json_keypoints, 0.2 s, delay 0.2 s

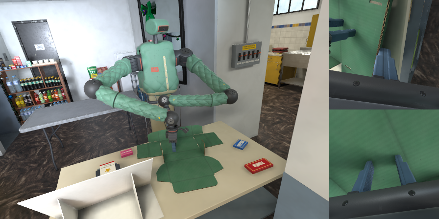R 742 -29 15, 0 0 -100, 97 -26 0, 42. L 584 -32 59, 50 0 -87, -87 0 -50, 0. Base. Camera 1653 -169 676, -91 10 -39, 15 98 -10
{"right": {"points": [741.6, -29.5, 134.8, 712.0, -21.5, 14.7, 771.6, -37.2, 14.8]}, "left": {"points": [524.0, -32.4, 163.3, 575.4, -32.2, 54.5, 592.8, -32.2, 64.5]}, "base": [0.0, 0.0, 0.000]}

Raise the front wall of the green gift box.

{"right": {"points": [739.8, -29.3, 121.4, 709.8, -21.2, 1.4, 769.8, -37.1, 1.4]}, "left": {"points": [551.5, -32.0, 146.5, 619.3, -32.0, 47.0, 634.8, -32.0, 59.6]}, "base": [0.1, 0.0, 0.000]}
